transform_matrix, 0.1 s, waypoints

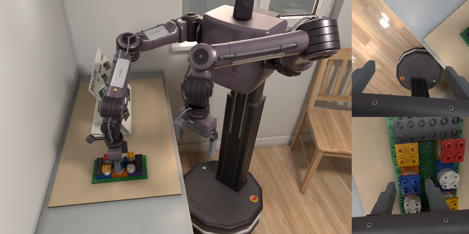R 596 -160 871, 0 0 -100, -67 -75 0, 46. L 509 143 1114, 0 0 -100, 0 -100 0, 110. Base. Camera 1034 518 1730, -59 -51 -62, -66 75 0
right matrix: 0.747 -0.665 0.001 0.596 -0.665 -0.747 0.002 -0.160 -0.001 -0.002 -1.000 0.871; gripper: 0.046
left matrix: 1.000 0.000 -0.003 0.509 0.000 -1.000 0.000 0.143 -0.003 0.000 -1.000 1.114; gripper: 0.110
base: 0.000 0.000 0.000

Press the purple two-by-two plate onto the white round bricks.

right matrix: 0.617 -0.787 0.000 0.558 -0.787 -0.617 0.000 -0.184 0.000 0.000 -1.000 0.895
left matrix: 1.000 0.000 -0.002 0.509 0.000 -1.000 0.000 0.143 -0.002 0.000 -1.000 1.113
